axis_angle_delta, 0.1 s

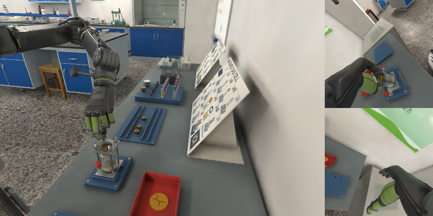R 501 -148 423, 0 0 -100, 100 0 0, 96, tips 15 -12 123, 21 106 124, 4 106 125, -13 107 122, -28 104 102. L 433 274 134, 14 -4 -99, -34 94 -8, 10, tips 16 -33 124, 25 -58 125, 6 -58 125, -10 -42 56, -22 -41 51. Base. Camera 787 -55 467, -38 79 -48, 90 44 1

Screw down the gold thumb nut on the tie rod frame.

right position: 0.0 0.0 0.0; rotation: 0.85 0.51 -0.15 0.1
left position: 0.2 0.0 0.0; rotation: -0.01 0.03 -1.00 20.5; gripper: 0.0; thumb: 0.1 -1.5 -0.5; index: -0.2 0.8 -0.3; middle: 0.0 0.8 -0.3; ring: 0.0 0.0 0.0; little: 0.1 0.1 0.1
base: 0.0 0.0 0.0
